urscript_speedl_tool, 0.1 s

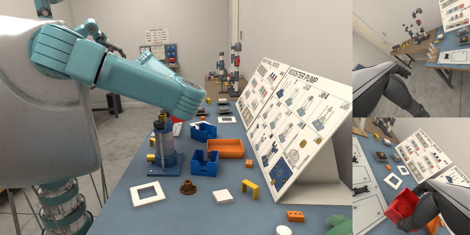R -16 260 874, -1 100 0, 96 1 28, 70, tips 15 6 125, 21 90 125, 4 91 125. L -334 100 1290, 0 100 0, -67 0 -74, 96, tips 15 12 123, 21 -106 124, 4 -106 125. Base. Camera 382, -2 31 95, 100 7 0

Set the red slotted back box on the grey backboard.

speedl(in_tool([0.150, -0.088, 0.049, -0.02, -0.03, 0.75]), a=5) # right
rq_move(110) # right
set_thumb([0.000, 0.000, 0.000]) # right
set_index([0.000, 0.000, 0.000]) # right
set_middle([0.000, 0.000, 0.000]) # right
speedl(in_tool([0.000, 0.000, 0.000, 0.00, 0.00, 0.00]), a=5) # left
rq_move(0) # left
set_thumb([0.000, 0.000, 0.000]) # left
set_index([0.000, 0.000, 0.000]) # left
set_middle([0.000, 0.000, 0.000]) # left
set_base([0.000, 0.000, 0.00])
